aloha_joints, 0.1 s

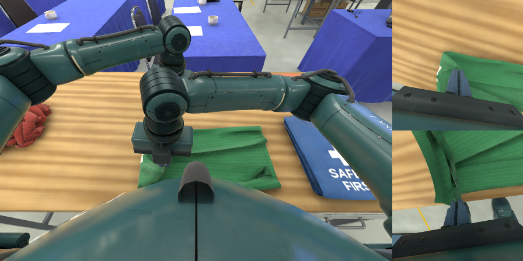R joints 78 5 -81 115 79 -94 107, 284 78 961, 0 15 -99, 1 -99 -15, 4. L joints 87 20 -85 86 83 -103 65, 484 85 965, -1 17 -98, -1 -98 -17, 4. Torso joints 395. Base. Head 0 52. Camera 104 0 1315, 62 0 -79, 0 -100 0
[1.512, 0.347, -1.489, 1.510, 1.449, -1.793, 1.139, 0.04, 1.356, 0.096, -1.414, 2.005, 1.385, -1.637, 1.863, 0.04, 0.395, 0.000, 0.000, 0.000, 0.001, 0.907]

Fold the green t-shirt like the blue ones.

[1.512, 0.347, -1.489, 1.509, 1.449, -1.793, 1.138, 0.02, 1.356, 0.095, -1.414, 2.004, 1.385, -1.636, 1.863, 0.03, 0.395, 0.001, -0.028, 0.000, 0.002, 0.907]
